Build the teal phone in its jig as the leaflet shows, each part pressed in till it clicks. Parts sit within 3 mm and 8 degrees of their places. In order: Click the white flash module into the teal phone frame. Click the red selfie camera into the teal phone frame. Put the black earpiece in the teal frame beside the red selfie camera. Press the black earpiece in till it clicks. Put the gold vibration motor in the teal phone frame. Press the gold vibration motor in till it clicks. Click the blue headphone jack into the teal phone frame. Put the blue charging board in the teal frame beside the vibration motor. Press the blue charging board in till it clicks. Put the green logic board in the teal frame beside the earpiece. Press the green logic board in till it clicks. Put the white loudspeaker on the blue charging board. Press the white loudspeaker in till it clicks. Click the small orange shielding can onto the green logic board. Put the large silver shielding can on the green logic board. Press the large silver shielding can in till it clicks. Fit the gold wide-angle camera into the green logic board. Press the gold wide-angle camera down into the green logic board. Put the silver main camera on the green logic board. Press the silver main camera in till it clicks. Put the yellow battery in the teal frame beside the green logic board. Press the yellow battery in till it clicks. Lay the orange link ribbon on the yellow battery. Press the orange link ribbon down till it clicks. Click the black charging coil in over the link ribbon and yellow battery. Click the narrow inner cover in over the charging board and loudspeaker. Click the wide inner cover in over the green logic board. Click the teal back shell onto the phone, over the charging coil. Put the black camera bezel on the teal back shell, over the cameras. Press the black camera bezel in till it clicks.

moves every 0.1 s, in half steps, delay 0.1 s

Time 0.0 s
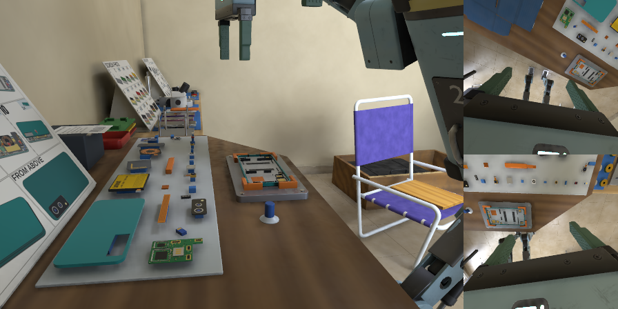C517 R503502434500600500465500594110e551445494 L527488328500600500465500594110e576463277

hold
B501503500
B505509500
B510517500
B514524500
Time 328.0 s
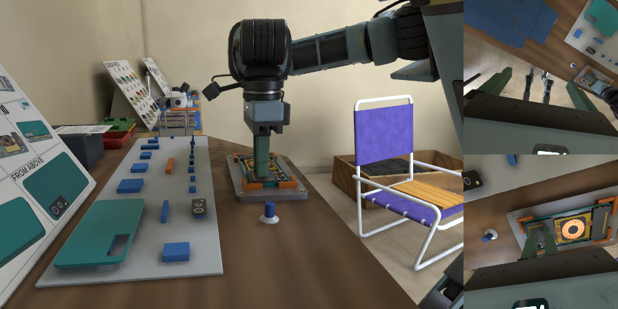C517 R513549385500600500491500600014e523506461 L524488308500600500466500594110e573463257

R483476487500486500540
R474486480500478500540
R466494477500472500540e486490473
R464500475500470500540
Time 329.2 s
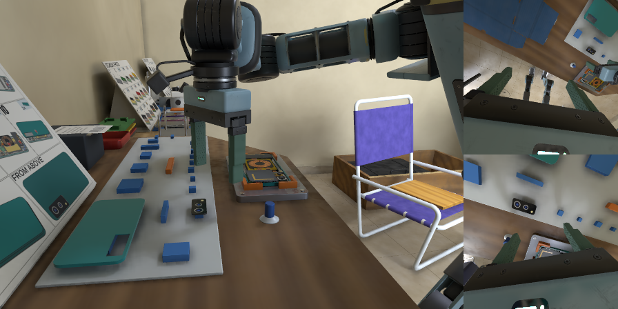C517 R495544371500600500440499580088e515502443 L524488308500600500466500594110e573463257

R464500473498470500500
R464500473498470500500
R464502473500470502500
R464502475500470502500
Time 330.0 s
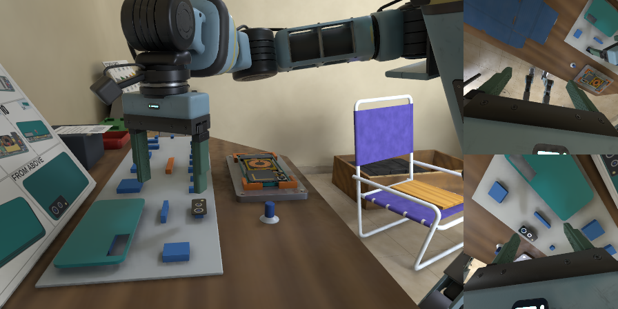C517 R478545358500600500409500542088e512500426 L524487308500600500466500594110e573463257

R462500475500470500500
R464502473500470500500
R464502473498470502500
R464500473498470502500
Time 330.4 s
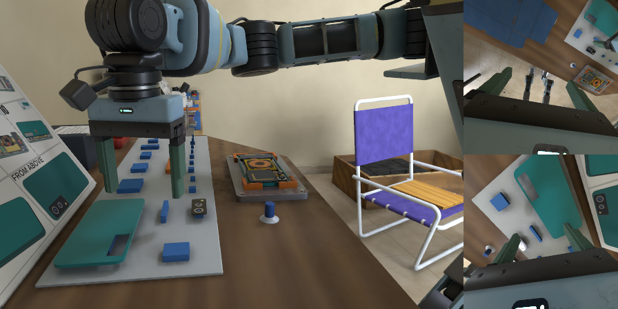C517 R470545352500600500402500520088e512497416 L524487308500600500466500594110e573463257

R464502473500472500500
R468508475500476500500
R476514480500480502500
R485518489500486502500
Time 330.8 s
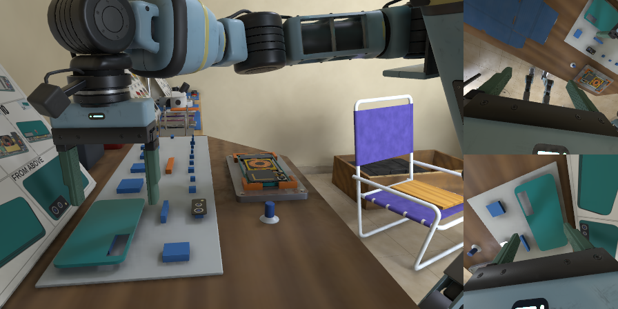C517 R462546346501600500400501498088e513495404 L524487308500600500466500594110e573463257

R491522493500492502500
R496520496
R498514498500498500500
R498508500
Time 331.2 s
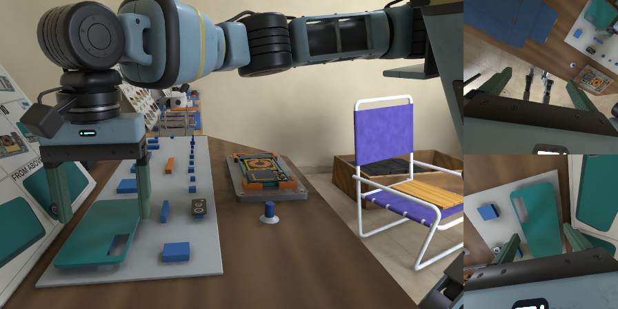C517 R460550345500600500400500491088e514497399 L524488308500600500466500594110e573463257

hold
hold
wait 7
R500502500
hold
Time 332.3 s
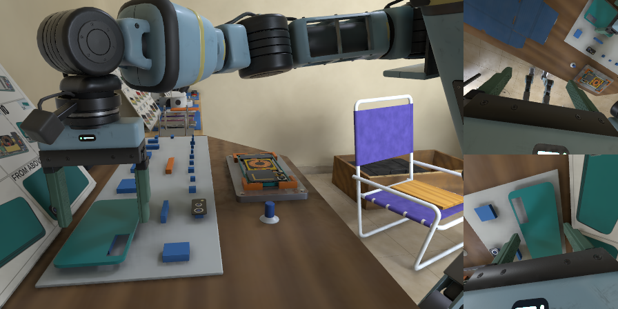C517 R459551345500600500400500491088e515497399 L524488308500600500466500594110e573463257

R500504500
R500506500
R500508502
R500506502
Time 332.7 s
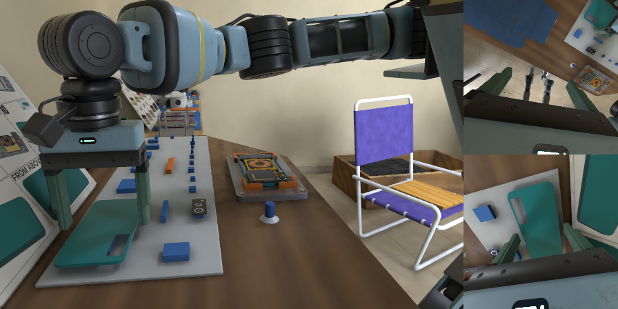C517 R459552345500600500400500491088e515497399 L524488308500600500466500594110e573463257

R500504500
R500504500
hold
hold
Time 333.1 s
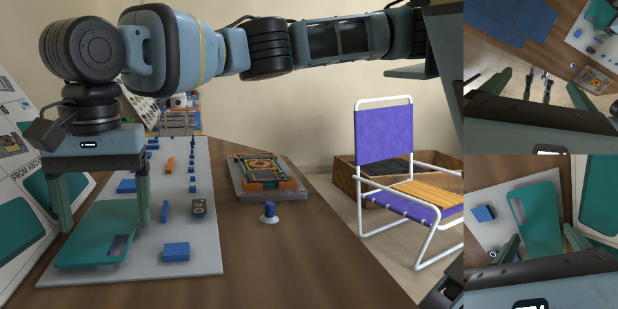C517 R459553345500600500400500491088e515498399 L524488308500600500466500594110e573463257

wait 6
R500500500500500500493
hold
hold
R500500500500500500493
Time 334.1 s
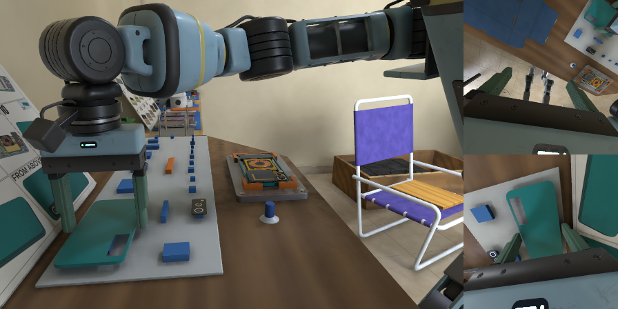C517 R459553345500600500400500491081e515498399 L524488308500600500466500594110e573463257

hold
R500500500500500500493
hold
hold
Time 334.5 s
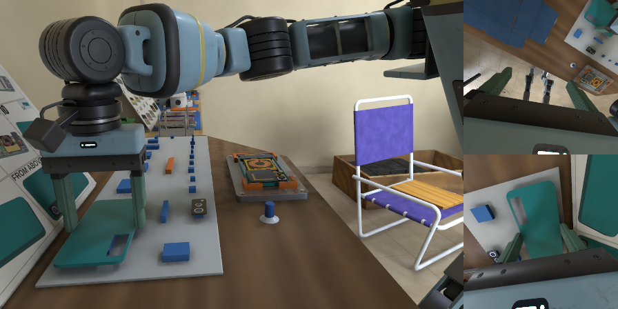C517 R459553345500600500400500491075e515498399 L524488308500600500466500594110e573463257

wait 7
R500496500
R502490500
R502480500
R502472502
R507468507
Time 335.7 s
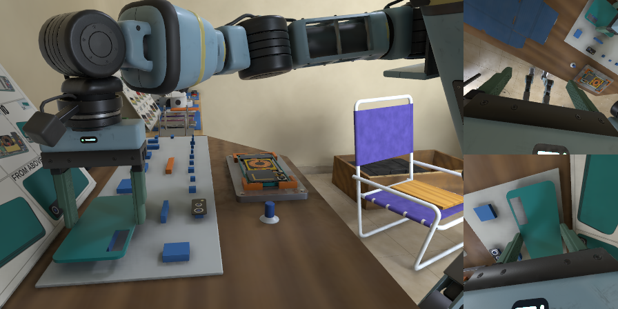C517 R460551345500600500400500491075e514497399 L524488308500600500466500594110e573463257

R515470515
R528480526e489494561
R539490537
R544496542
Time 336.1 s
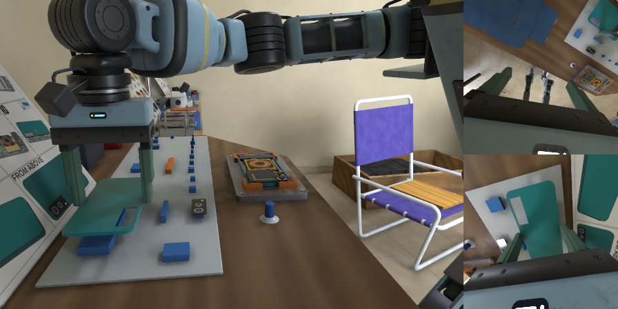C517 R462545347499600500400499491075e512495408 L524488308500600500466500594110e573463257

R546500542
R546500542
R546500544
R546500544
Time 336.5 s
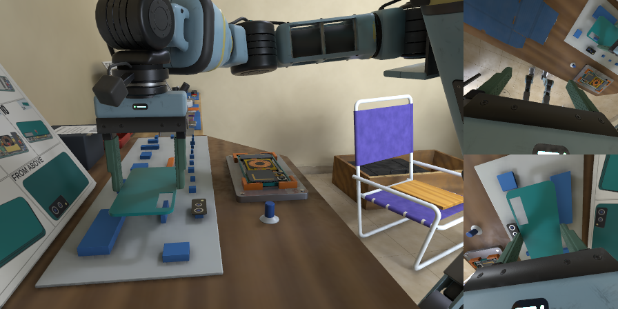C517 R473544357499600500400499491075e512498424 L524488308500600500466500594110e573463257

R546500544
R546498544
R546496544
R546498542e513494553
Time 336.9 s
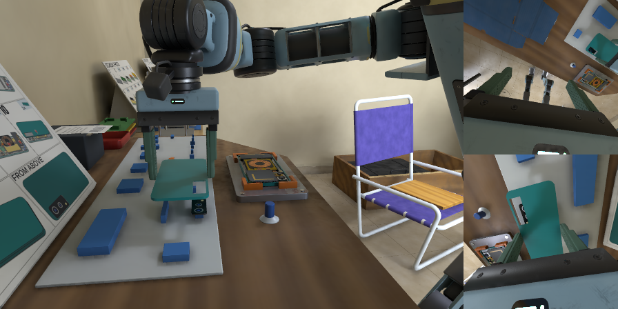C517 R483544367499600500400499491075e514500438 L524488308500600500466500594110e573463257

R546500542e514496553
R544498544e519502555
R544498544e520504552
R544498544e520498548
